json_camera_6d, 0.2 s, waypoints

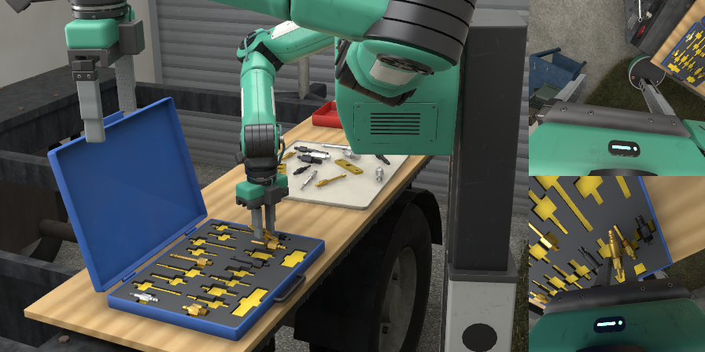R 0 119 1743, 5 93 37, 77 -27 58, 22. L -183 -73 956, 4 93 37, 15 -37 92, 110. Base. Camera 827, -4 -93 -37
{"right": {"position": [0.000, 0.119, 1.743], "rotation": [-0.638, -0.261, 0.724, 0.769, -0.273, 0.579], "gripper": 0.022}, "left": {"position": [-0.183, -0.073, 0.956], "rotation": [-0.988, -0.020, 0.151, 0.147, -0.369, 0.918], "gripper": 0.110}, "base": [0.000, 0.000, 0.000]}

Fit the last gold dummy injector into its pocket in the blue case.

{"right": {"position": [-0.025, 0.138, 1.700], "rotation": [-0.741, -0.216, 0.636, 0.670, -0.299, 0.679], "gripper": 0.000}, "left": {"position": [-0.183, -0.072, 0.956], "rotation": [-0.988, -0.021, 0.150, 0.147, -0.369, 0.918], "gripper": 0.110}, "base": [0.000, 0.000, 0.000]}
